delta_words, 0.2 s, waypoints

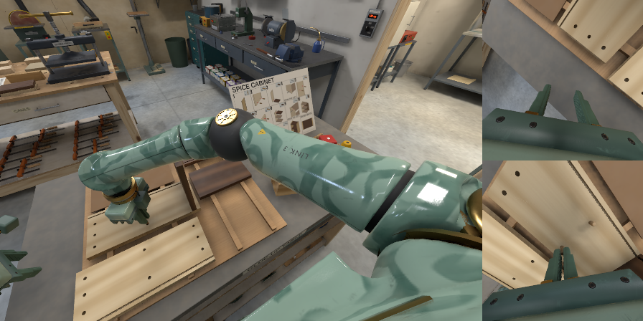R -283 497 261, 1 100 0, 3 0 100, 6. L -503 476 133, -17 93 33, 78 33 -53, 45. Base. Head -30 45. Camera 1429, 0 71 71, 100 0 0

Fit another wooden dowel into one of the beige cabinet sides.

R right 1 down 9 tipaway 1 tipleft 1 close 6 L right 0 B500500500 E501500
